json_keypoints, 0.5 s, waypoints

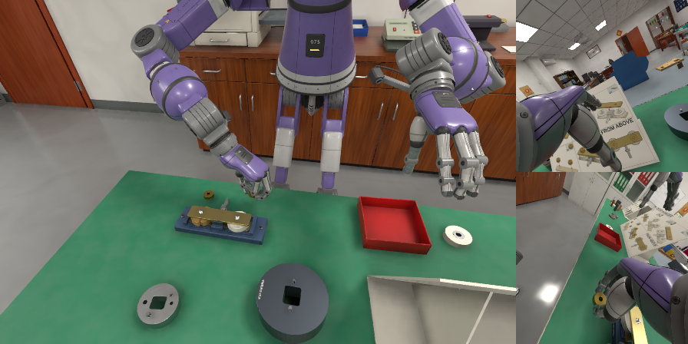R 432 -103 45, 0 -1 -100, 22 98 -1, 19, tips 14 27 124, 23 62 125, 6 61 125, -10 43 56. L 530 217 227, 43 2 -90, -88 -22 -42, 96, tips 15 12 123, 21 -106 124, 4 -106 125, -13 -107 122. Base. Camera 912 40 534, -74 -20 -65, -22 97 -5
{"right": {"points": [432.5, -102.7, 164.7, 428.3, -122.4, 44.8, 436.7, -84.3, 44.6], "thumb": [14.3, 27.4, 123.9], "index": [23.5, 62.1, 125.4], "middle": [5.7, 60.8, 124.8], "ring": [-9.9, 42.8, 55.5]}, "left": {"points": [478.9, 215.3, 336.0, 478.8, 204.6, 203.2, 581.0, 230.1, 251.7], "thumb": [15.1, 12.0, 123.1], "index": [21.1, -105.7, 124.2], "middle": [4.0, -106.2, 125.3], "ring": [-12.5, -106.9, 121.5]}, "base": [0.0, 0.0, 0.000]}

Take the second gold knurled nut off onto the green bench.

{"right": {"points": [431.6, -102.6, 134.9, 428.9, -115.2, 14.9, 434.5, -90.5, 14.8], "thumb": [14.2, 29.1, 123.4], "index": [23.5, 60.9, 124.9], "middle": [5.7, 59.6, 123.8], "ring": [-9.9, 42.9, 55.4]}, "left": {"points": [479.6, 215.3, 336.1, 479.5, 204.7, 203.2, 581.8, 230.2, 251.8], "thumb": [15.0, 12.0, 123.1]}}
